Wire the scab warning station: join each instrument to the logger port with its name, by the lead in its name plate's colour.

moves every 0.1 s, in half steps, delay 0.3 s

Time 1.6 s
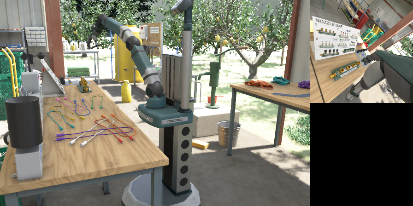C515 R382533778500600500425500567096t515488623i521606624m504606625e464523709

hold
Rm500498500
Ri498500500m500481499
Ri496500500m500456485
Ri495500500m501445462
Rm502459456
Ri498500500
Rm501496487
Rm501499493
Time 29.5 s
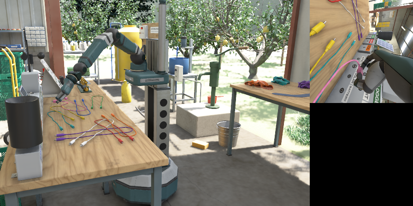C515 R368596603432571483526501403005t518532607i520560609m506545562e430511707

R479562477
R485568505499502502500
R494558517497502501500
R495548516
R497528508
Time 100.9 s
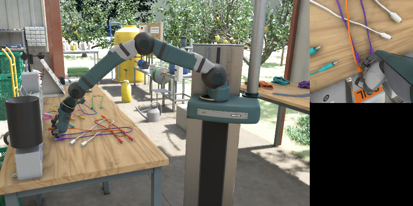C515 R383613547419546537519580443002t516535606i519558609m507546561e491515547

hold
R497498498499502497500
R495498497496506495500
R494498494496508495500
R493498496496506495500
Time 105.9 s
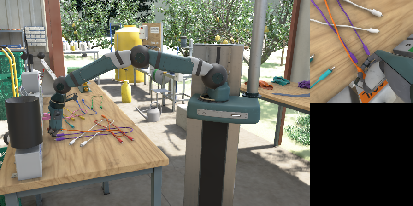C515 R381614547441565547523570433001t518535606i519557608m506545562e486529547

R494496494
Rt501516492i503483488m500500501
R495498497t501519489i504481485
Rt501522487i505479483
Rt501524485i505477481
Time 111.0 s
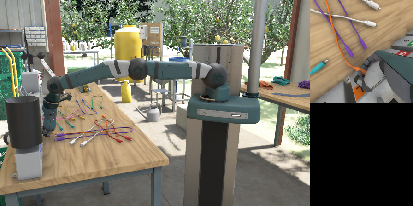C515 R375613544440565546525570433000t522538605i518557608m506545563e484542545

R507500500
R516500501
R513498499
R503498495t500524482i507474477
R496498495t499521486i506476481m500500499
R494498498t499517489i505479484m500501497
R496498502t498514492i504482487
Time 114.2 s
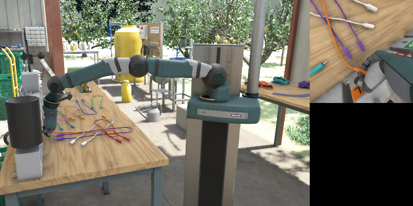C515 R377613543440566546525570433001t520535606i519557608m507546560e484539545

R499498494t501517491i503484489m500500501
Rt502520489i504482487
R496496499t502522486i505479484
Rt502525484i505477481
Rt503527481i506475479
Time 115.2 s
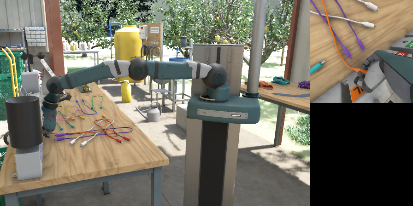C515 R376613542440566546526570433000t520536606i518557608m506545562e484542544

R514500504
R517500506
R513498506t502524484i506476481
Rt502521487i505479484m500501498
Rt501517490i504482487
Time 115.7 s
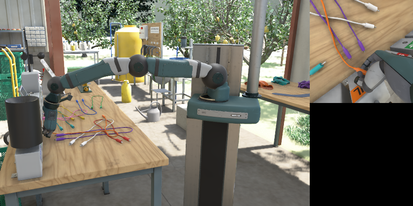C515 R377613542440565546526570433000t520536606i519557608m506545562e484537545

Rt501513493i503485490
Rt501512494i503486491m500499500
hold
Rt501513493m500499502
hold
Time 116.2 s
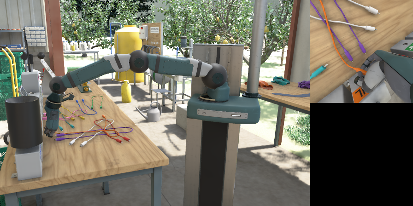C515 R379613543440566546525570433001t520536606i519557608m506546560e485534545

hold
R504500501
R508500503
R513500506
R516498508
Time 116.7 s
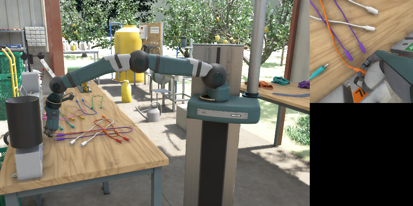C515 R379613543440566546525570433000t520535606i519557608m506545562e485534545

R519500508
R518498505500502500500
R512500503
hold
hold
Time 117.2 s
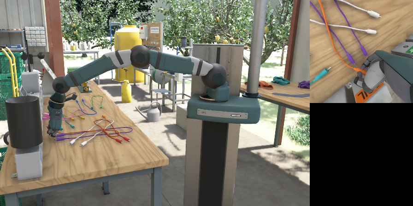C515 R382613544440565546525570433000t520535606i519557608m506545562e486528545

hold
hold
R503492514496512502500
R504484527491524506500
R508478536490532508500
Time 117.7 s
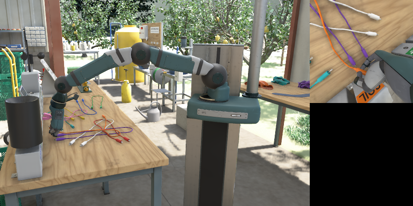C515 R384613545441566547525570433000t520535606i519557608m506545562e487526546

R509480537489534510500
R511482538487534508500t501515492i503485490
R513484539486536510500t501513493i503487491
R514486538486536510500
R515488536486534510500
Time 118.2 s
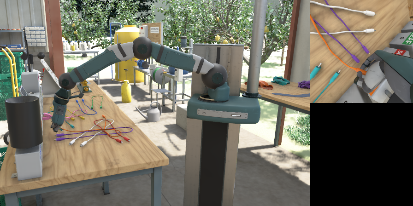C515 R385609552448566554504565424000t520535606i519557608m506545562e489520549

R515492536486534510500
R517496537486534510500
R518496535485534509500t501515492i503485490
R520496535485534509500t501513493i503487491
R521496533483534511500t501515492i503485490
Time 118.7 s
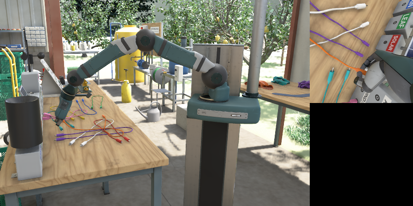C515 R389607562460569560475555420000t521535606i519557608m506545562e492512553

R521498533483532511500t501513493i502487491
R521500533483532511500t501515492i503485490
R523500531483532511500
R525500531483532511500t501513494i501486491
R525502531482532512500
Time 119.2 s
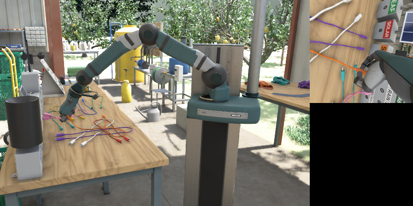C515 R395606571472575560447540425001t521535606i520557608m506545562e496506557

R526504529482532512500
R526506529482532512500
R526506529481532511500
R527510527481532511500
R529516526482530512500
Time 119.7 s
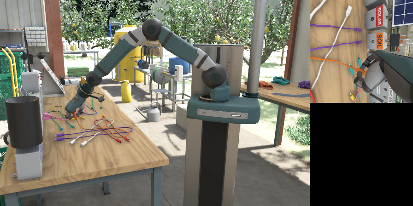C515 R402607578480581555424522439001t521535606i519557608m506545562e499501561

R528522523482528512500
R525534521485524512500
R518546516487518508500
R511550509494510506500
R505546503
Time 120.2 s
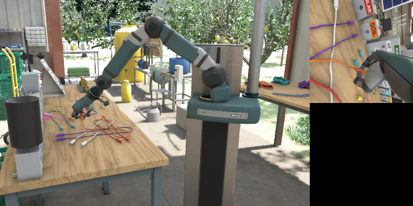C515 R409611584484588545409504459001t521535606i519557608m506545562e502498565

R503528499500500500500t502517491i503484489
Rt503520488i504482487
R500502500
Rt502519489
Rt502522487i505480486
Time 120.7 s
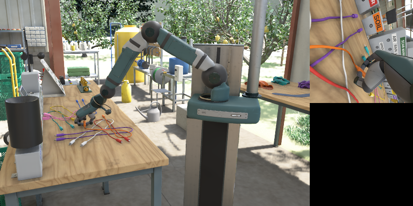C515 R410621585484589542406500465000t521535606i519556607m506545562e498503567

Rt501517491i504484490
Rt500505498i501495498
Rt500498500i500501500
Rt500496500i500503500
Rt499495500i499506499m500500501
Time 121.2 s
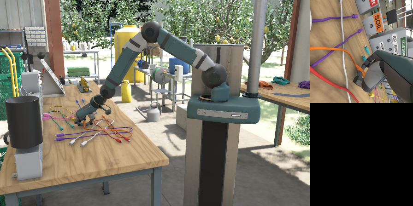C515 R411621585484589542406500465000t522536606i519557607m506545562e498503566

Rt496487500i498515499m500499505
Ri498513500m500499506
Rt496494500i499507500m500500506
Rm500500506
Rm500500505
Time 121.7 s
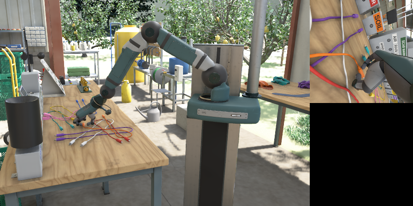C515 R411621585484589543406500465016t520525606i517568607m506544565e498503567

Rm500499504
hold
hold
hold
R500480500
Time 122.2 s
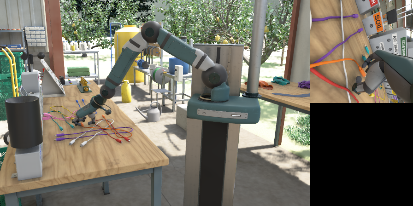C515 R411621585484589543406500465020t517522606i517572607m506543573e498503567

R500458500
R500436500
R500426500
R500418500
R502420501
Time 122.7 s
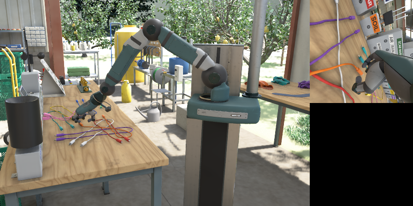C515 R411616585484589543406500465020t517522606i517572607m506543574e500501566

R502446501
hold
hold
hold
R500498500
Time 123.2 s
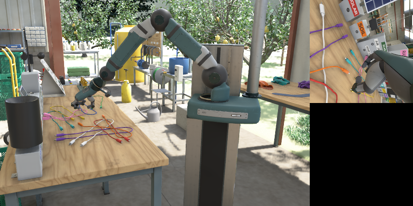C515 R411599585484589543406500465020t517522606i517572607m506543574e508490565

hold
R496504502503498499500t500505500i500495500
R483522511509492497500
R470542521515484491500
R464552526518480490500t500500499
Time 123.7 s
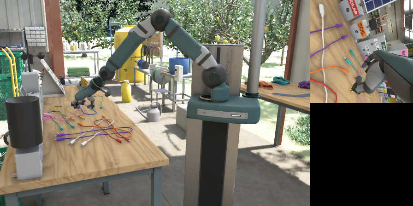C515 R411599585484589543406500465020t517523606i517571607m506543574e508490565

R466552523518480490500t501510496i502489495m500500498
R475542520516484494500t500501500i501496499m500501500
R481532514512488496500t501512496i502488494m500500498
R489518510507492497500t500496502i499506503m500500502
hold
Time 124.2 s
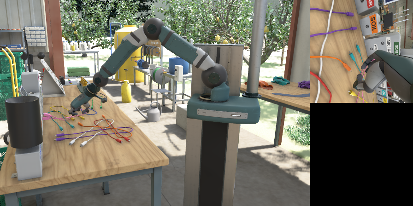C515 R403609591483584552413512453006t517531604i518562605m507543573e501500567

hold
hold
hold
hold
hold
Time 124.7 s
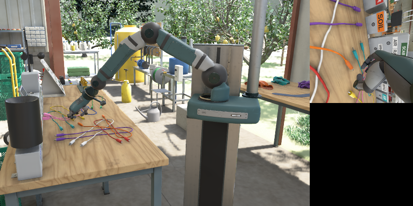C515 R401612593483582555415516449011t517528606i518566608m507543575e498504568

R507508490501500510500
R514516483501500520500
R517524478501500524500
R515528481502500523500
R511530486501500517500
R505530492
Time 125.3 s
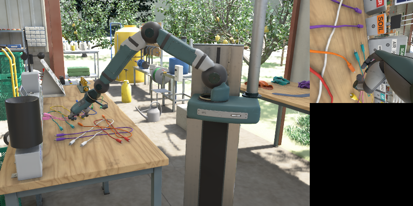C515 R403614590476580555414509450012t518528606i518566608m507543575e498504567

R502526497499500504500
R499520497
R501512498
hold
hold
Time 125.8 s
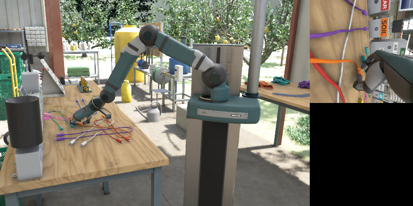C515 R404621588467577556414500450012t518528606i518566608m507543575e496507567

Rt500505500i500495500
hold
hold
Ri501495500
hold
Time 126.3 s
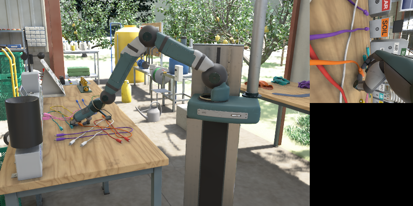C515 R404622588467576555414499450009t517530606i518565608m507543575e495508567

Rt500501500i500495500
Rt500502500i500495500
Rt500499500i500499500
Rt501501499i501498499m500500498
Rt501503498i501497498m500500497
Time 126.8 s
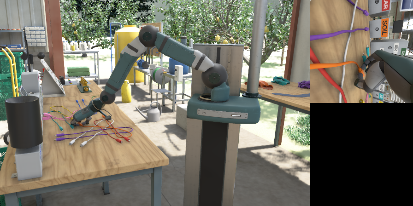C515 R404622588467576555414499450003t517533606i518559608m507543575e495508567

Rt501504498i501496498m500500497
Rt500505498i500495498m500500497
Rt500504499m500500497
Ri501495498m500500497
Rm500500497
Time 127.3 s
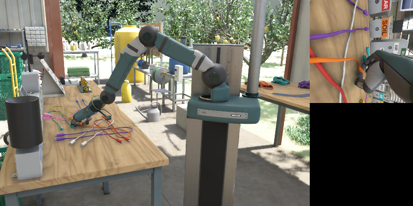C515 R404622588467576555414499450002t518534605i519559607m507543572e495508567

R502500501t501507497i502492496m500500497
R499480502t502516492i503484491m500500497
R498458499501498498500t503525483i505476482m500501498
R495448492509490494500t503526482i505475480m500501498
R492458483517482489500t503524484i505476482m500500497
R489472476522476488500t503521487i504479485m500500497
